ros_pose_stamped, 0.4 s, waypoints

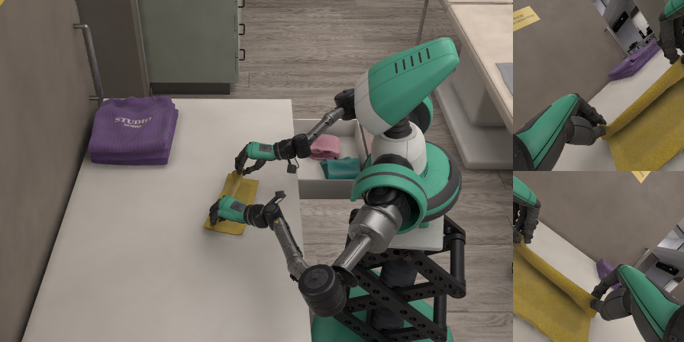R 537 -51 866, 54 10 -84, 82 16 55, 1, tips 15 37 124, 21 51 126, 9 54 127, -13 47 121, -28 49 110. L 548 160 856, 53 -12 -84, -82 18 -54, 0, tips 14 -41 125, 22 -54 127, 2 -51 126, -12 -47 121, -27 -49 110. Base. Camera 134 1310 2139, 19 -72 -67, -97 -26 1
right_pose: {position: {x: 0.5367, y: -0.0510, z: 0.8659}, orientation: {x: 0.609, y: 0.740, z: 0.220, w: 0.182}}
right_gripper: {position: 0.0009}
right_thumb: {thumb_x: 0.0153, thumb_y: 0.0367, thumb_z: 0.1244}
right_index: {index_x: 0.0214, index_y: 0.0514, index_z: 0.1257}
right_middle: {middle_x: 0.0093, middle_y: 0.0537, middle_z: 0.1272}
right_ring: {ring_x: -0.0130, ring_y: 0.0466, ring_z: 0.1213}
right_little: {little_x: -0.0280, little_y: 0.0492, little_z: 0.1096}
left_pose: {position: {x: 0.5480, y: 0.1599, z: 0.8557}, orientation: {x: -0.601, y: 0.748, z: -0.219, w: 0.175}}
left_gripper: {position: 0.0000}
left_thumb: {thumb_x: 0.0144, thumb_y: -0.0405, thumb_z: 0.1249}
left_index: {index_x: 0.0219, index_y: -0.0537, index_z: 0.1267}
left_middle: {middle_x: 0.0024, middle_y: -0.0506, middle_z: 0.1258}
left_ring: {ring_x: -0.0125, ring_y: -0.0466, ring_z: 0.1213}
left_little: {little_x: -0.0271, little_y: -0.0492, little_z: 0.1095}
base: {forward: 0.0000, left: 0.0000, turn_left: 0.000}

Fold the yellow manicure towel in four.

right_pose: {position: {x: 0.5367, y: -0.0519, z: 0.8617}, orientation: {x: 0.607, y: 0.740, z: 0.222, w: 0.185}}
right_gripper: {position: 0.0000}
right_thumb: {thumb_x: 0.0211, thumb_y: 0.0781, thumb_z: 0.1011}
right_index: {index_x: 0.0184, index_y: 0.0280, index_z: 0.1131}
right_middle: {middle_x: 0.0048, middle_y: 0.0383, middle_z: 0.1187}
right_ring: {ring_x: -0.0130, ring_y: 0.0465, ring_z: 0.1213}
left_pose: {position: {x: 0.5458, y: 0.1599, z: 0.8521}, orientation: {x: -0.601, y: 0.748, z: -0.219, w: 0.175}}
left_thumb: {thumb_x: 0.0211, thumb_y: -0.0829, thumb_z: 0.0998}
left_index: {index_x: 0.0187, index_y: -0.0261, index_z: 0.1134}
left_middle: {middle_x: 0.0051, middle_y: -0.0380, middle_z: 0.1189}
left_ring: {ring_x: -0.0125, ring_y: -0.0465, ring_z: 0.1213}
left_little: {little_x: -0.0270, little_y: -0.0492, little_z: 0.1095}
base: {forward: 0.0001, left: 0.0000, turn_left: 0.000}
